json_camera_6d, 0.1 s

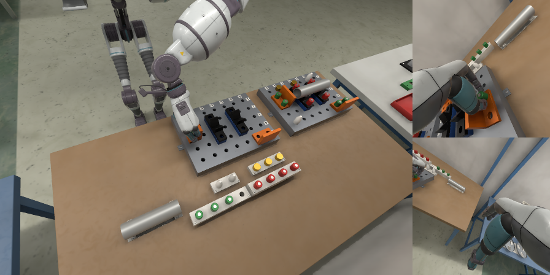R -605 -214 491, -9 52 85, 38 80 -46, 119, tips 21 -14 152, 30 130 154, 6 130 155. L -53 -13 708, 17 45 88, -46 -75 47, 11, tips 20 -36 153, 23 -79 155, 9 -56 78. Base. Camera 674, 9 -52 -85
{"right": {"position": [-0.605, -0.214, 0.491], "rotation": [0.920, -0.284, 0.270, 0.382, 0.804, -0.456], "gripper": 0.119, "thumb": [0.021, -0.014, 0.152], "index": [0.030, 0.130, 0.154], "middle": [0.006, 0.130, 0.155]}, "left": {"position": [-0.053, -0.013, 0.708], "rotation": [-0.871, 0.484, -0.082, -0.461, -0.751, 0.473], "gripper": 0.011, "thumb": [0.020, -0.036, 0.153], "index": [0.023, -0.079, 0.155], "middle": [0.009, -0.056, 0.078]}, "base": [0.000, 0.000, 0.000]}

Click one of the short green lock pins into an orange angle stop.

{"right": {"position": [-0.605, -0.214, 0.491], "rotation": [0.920, -0.284, 0.270, 0.382, 0.804, -0.456], "gripper": 0.119, "thumb": [0.021, -0.014, 0.152], "index": [0.030, 0.130, 0.154], "middle": [0.006, 0.130, 0.155]}, "left": {"position": [-0.053, -0.012, 0.709], "rotation": [-0.871, 0.484, -0.082, -0.462, -0.751, 0.472], "gripper": 0.014, "thumb": [0.020, -0.033, 0.153], "index": [0.023, -0.082, 0.155], "middle": [0.009, -0.056, 0.078]}, "base": [0.000, 0.000, 0.000]}
